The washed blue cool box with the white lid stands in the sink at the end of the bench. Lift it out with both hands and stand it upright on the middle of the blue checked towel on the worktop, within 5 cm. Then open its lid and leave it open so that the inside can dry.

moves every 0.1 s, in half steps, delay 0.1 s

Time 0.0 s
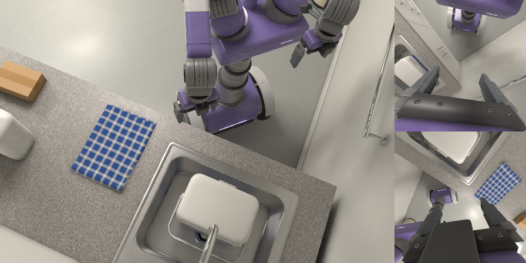C569 R513740354500600500407500464094e511674429 L599733398500600500593500536094e627669468

hold
R500504500 L500504500
R500516500e500516500 L500516500e500516500
R500534500e500534500 L500532500e500534500
R500548500e500544500 L500546500e500544500
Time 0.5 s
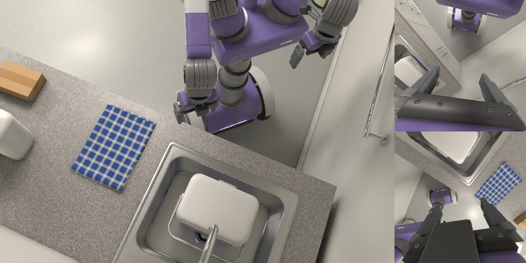C569 R513744354500600500407500464094e511677429 L599737398500600500593500536094e627672468

R500552500e500544500 L500552500e500544500
R500548500e500544500 L500550500e500544500
R500544500e500544500 L500546500e500544500
R500542500e500542500 L500542500e500542500
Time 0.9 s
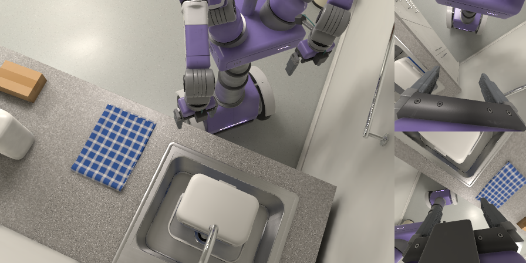C569 R513754354500600500407500464094e511687429 L599747398500600500593500536094e627681467

R500542500e500542500 L500542500e500542500
R500542500e500542500 L500542500e500542500
R500538500e500542500 L500540500e500542500
R500528500e501542502 L500528500e501542502
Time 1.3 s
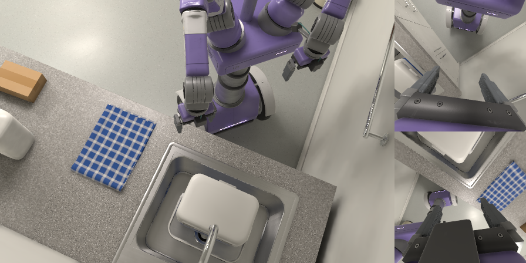C569 R513763354500600500407500464094e511696429 L599756398500600500593500536094e627690467

R500514500e501526502 L500512500e501526502
hold
hold
hold
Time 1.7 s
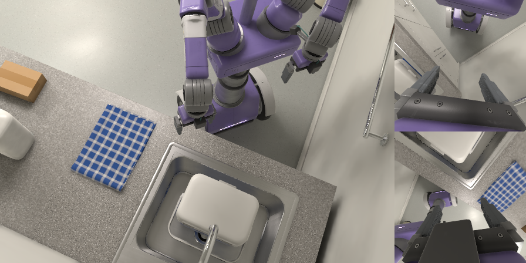C569 R513765354500600500407500464094e511699429 L599758398500600500593500536094e627694468

hold
R498502496500500500497 L499504494500504500497
R496502493497500499489 L498504487498512501489
R494506487496502497500 L496508478494522501500
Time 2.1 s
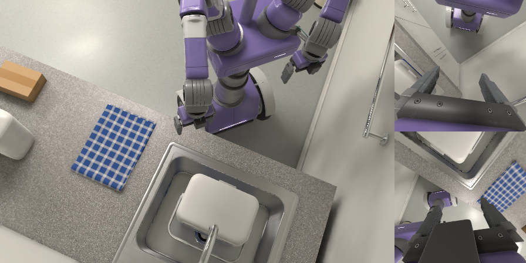C569 R512765354500600499407500463094e511699429 L599758397500600500594500533094e627694467

R493510481495504498477 L494512470492532502477
R489518474492504497500 L491520458487544502500
R488522466489504496479 L489526445485556501486
R485528461488504495500 L486532435481566498500
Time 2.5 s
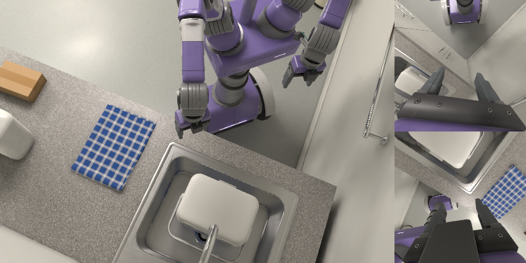C569 R510768348502600494406500466058e511701426 L597762389498600492600503502058e627696462

R484532459488504495486 L485536429478570495486
R484534459488504495500 L485540429477574494500
R485534456487506495487 L485540429478574491487
R485534456486506494500 L485540429476574487500
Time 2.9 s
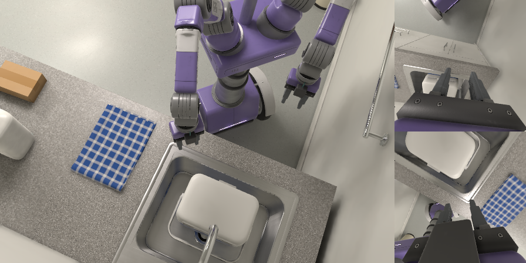C569 R507775339506599485405501469031e510704422 L594770374494597478587494451031e627700454

R483534457486504494486 L485540429475574485486
R482534458486504494500 L485540429474574484500
R484534459486506494490 L485540429473572482490
R486534458488506493500 L485540429472570478500
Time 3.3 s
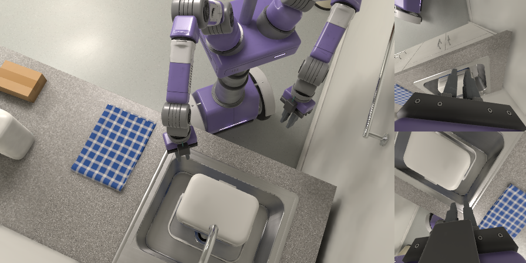C569 R504783330510596475404503473006e508707417 L591779358490593465548474416006e628706445

R485534456488504495494 L486540431471568476494
R483534457488504495500 L485538429472568474500
R484534459486506494500 L485538429470568470500
R484534459486506494500 L486540431469566468500
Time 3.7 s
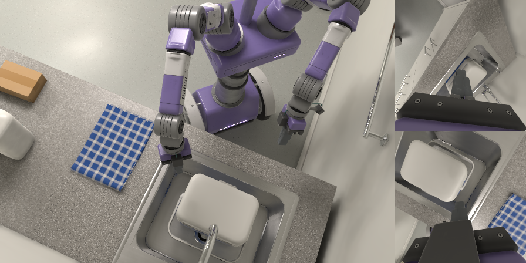C569 R500790321513593466403505476000e505713412 L588787343486587452496451413000e628715435

R483534457488504493500 L486538431468564467500
R483534457488504493500 L485538429469562464500
R483534457488504493500 L485538429468560462500
R484534459488506493500 L486538431466560459500
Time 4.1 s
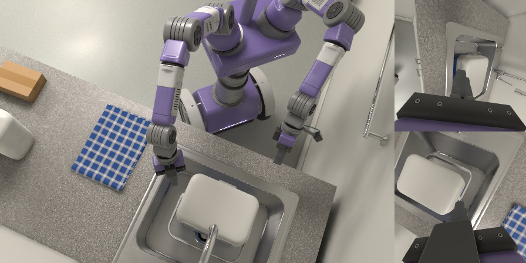C569 R497797312517589457403508478000e502720406 L585796328483579441446442439000e627725427

R484534459488506493500 L486538431465558457500
R485532461488504493500 L487538433465556457500
R486532462488504493500 L487538437466552454500
R489530468488504493500 L490534447467546456500
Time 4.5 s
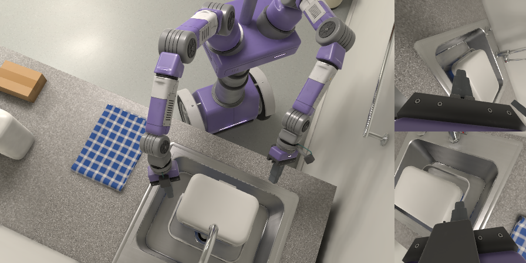C569 R494804304520584449403512481000e498729402 L582804314480569431412456481000e624738419

R489528474488504493500 L491530458472540460500
R491522482491502495500 L494524470477534467500
R497518488494502496500 L497520479481526474500
R501510493 L498512487485516483500
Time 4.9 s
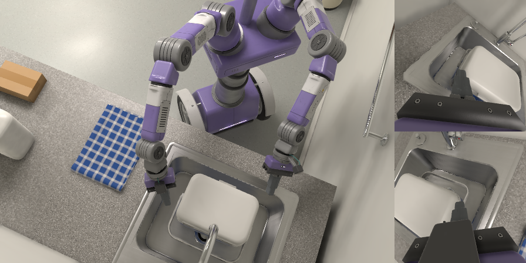C569 R492809299522579443403514482000e495734400 L580809307477561424403478511000e621746416

R499506498496502497500 L498506496492508488500
L500502500497504495500
R500502500500500500500
hold
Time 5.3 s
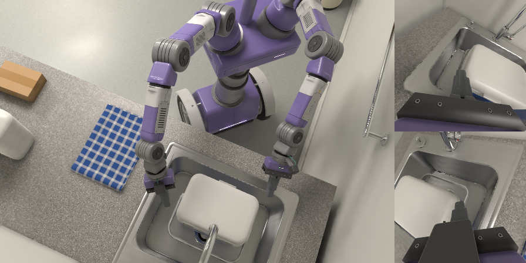C569 R492810299523578442403515483000e495735400 L580810307477560423403484516000e620746416

hold
R501512497 L498512496
R505526491 L496528491
R509552482 L493552481
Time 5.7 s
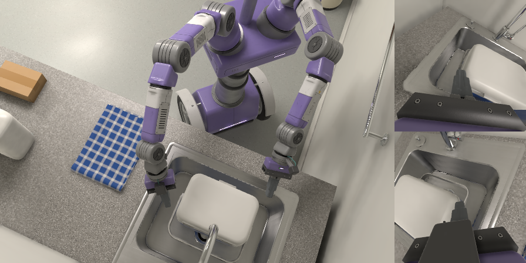C569 R493813298522578442403515483000e495737399 L580813306477560423403484516000e619749415

R511570477 L490570476
R507582479 L490580476
R505578482 L490578480
R505562491 L495562489
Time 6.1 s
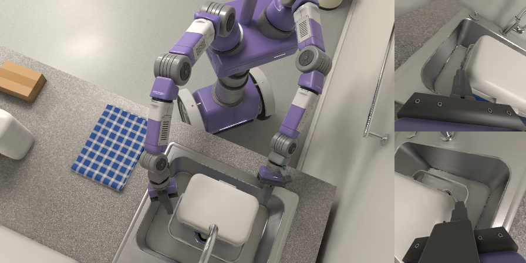C569 R494829294523579443403515483000e496750393 L578829302477560423403484516000e615767413

R505542497 L496544497
R509522500 L495522498
R516508501 L487510500
R522502500 L479508497
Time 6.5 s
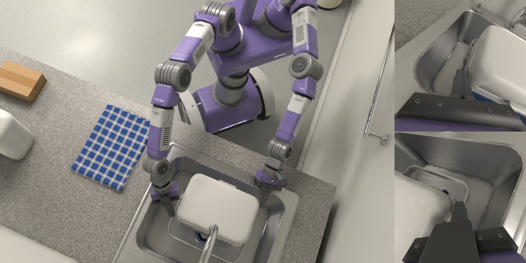C569 R497834294523578442403515483000e496753392 L577834301477560423403484516000e613773413

R522502500 L474508497
R518502500 L473508495
R520502499 L475508494496498502500
R521502498
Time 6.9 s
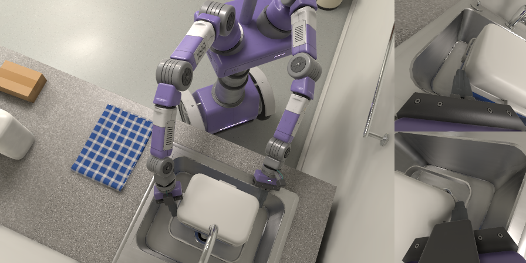C569 R498834294520579442402514484000e497752392 L576834301478561424402485516000e612773413

hold
hold
R521496498 L472500494
R521486498 L473490495
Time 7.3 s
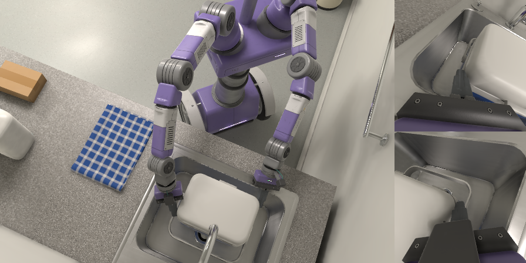C569 R498834294520579442402513485000e497751392 L576834301479561424402485515000e612773413

R523464502 L475470499
R526440507 L478444504
R530418516 L482414513
R534406524 L486400522
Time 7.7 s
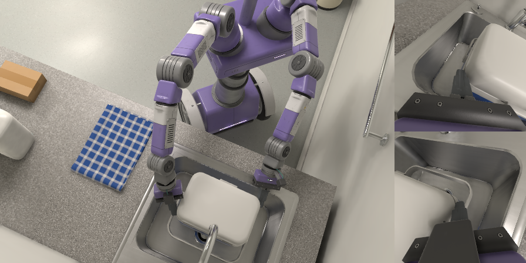C569 R498828295519579442402513485000e498746393 L576829302480562424402485514000e612768413

R536402523 L487396524
R536402523 L488396521
R533400517 L485394519495506504500
R529398513 L482392513
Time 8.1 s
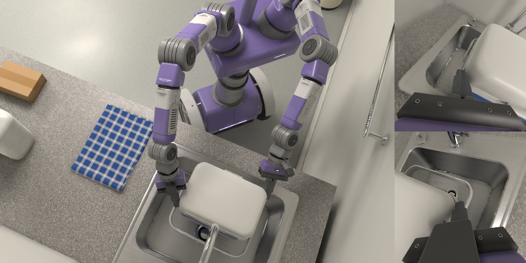C569 R500808300519580443402513485000e500729401 L578809306480562424402486513000e617746416

R525400506 L479394508
R525404501 L477398502
R524414499 L476408501
R524426499 L475420503
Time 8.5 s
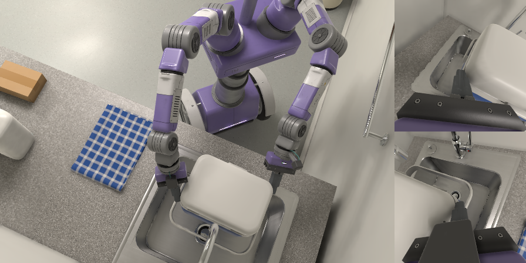C569 R501790301519580443402513485000e502721405 L579791307480562424402486514000e621739419

R522446500 L475440503
R522462500 L475456503
R522476500 L475472503
hold
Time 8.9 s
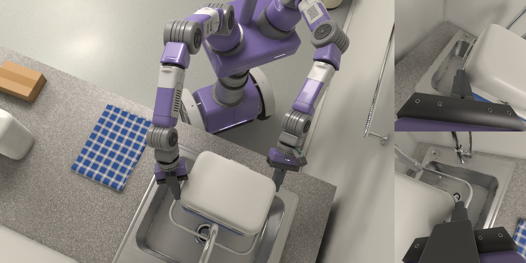C569 R501784301519580443402513485000e503719406 L579785307480562424402486514000e621737420

hold
hold
R516488506 L469482509
R508488512 L460482513
R490488520 L443482524
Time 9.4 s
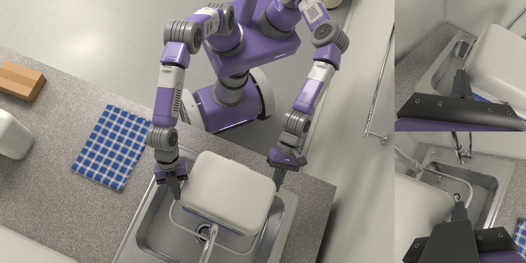C569 R500784301519580443402513485000e503719407 L578785307480562424402486514000e621736420

R475486530 L427482533
R455486540 L408480543e465468515
R443486548 L394480552
R435488554497496495500 L387482555496508506500
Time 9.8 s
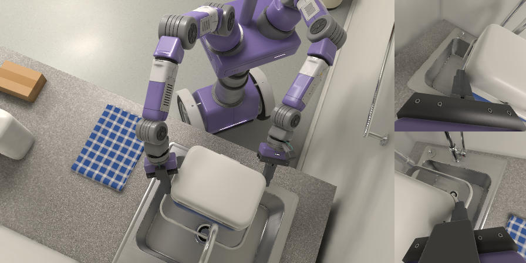C569 R489784308519580443402513485000e497717412 L567785314481561423402486514000e614730422

R432488558497498495500 L384482554496510506500
R432488562497500495500 L385482552496512506500
R431488565497502495500 L386482549496514506500
R432488567498504496500 L385482547496516506500
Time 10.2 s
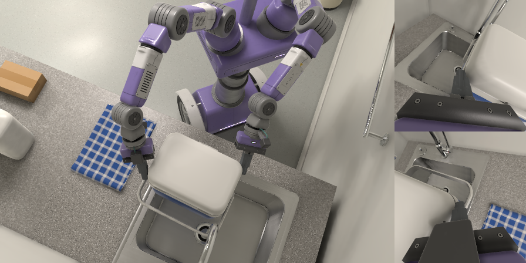C569 R472784318518579442402513488000e492716418 L551785322479561424402486516000e606727425

R431490567498506496500 L384482546496518506500
R432488567497506495500 L384482546496518506500
R431490565497506495500 L382480546496518506500
R431490565498506496500 L382480546496518506500
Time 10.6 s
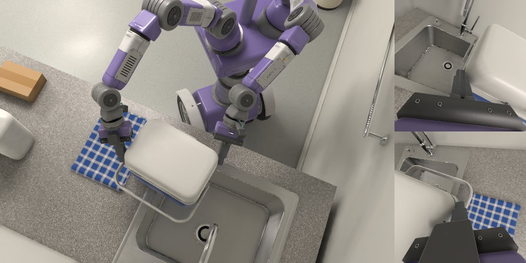C569 R451784334513579440401513497000e487714427 L529785331472562426404486525000e595728427

R431488565498506496500 L382480546496518506500
R432488567497506495500 L383482548496518506500
R431488565497506495500 L382482549496520506500
R433490564497506495500 L382482549496520506500
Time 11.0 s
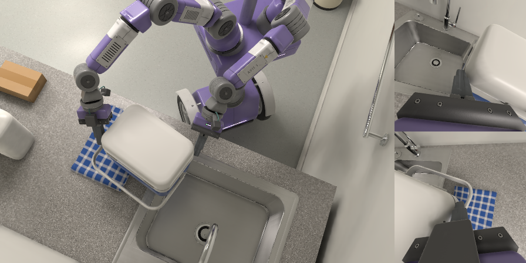C569 R432784349507579439401513506000e482715432 L510785339466562429407486533000e584733428

R434490561498506496500 L383482548495518507500
R437490558496506497500 L386482549497518508500
R441492553496506495500 L392482548497518508500
R455496544496504495500 L408488543497516508500
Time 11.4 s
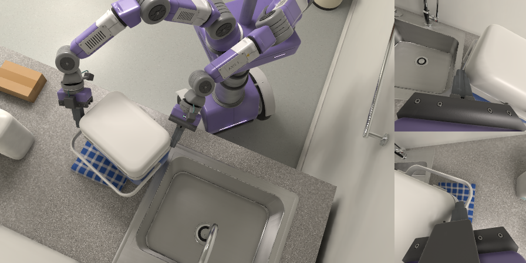C569 R414783363501579439402513515000e476719435 L491785346459562433410486541000e573741431

R469502533496500495500 L422496536496514506500
R488510517496498495500 L442502526
R502514504 L457508521497508508500
R513516496 L470510517
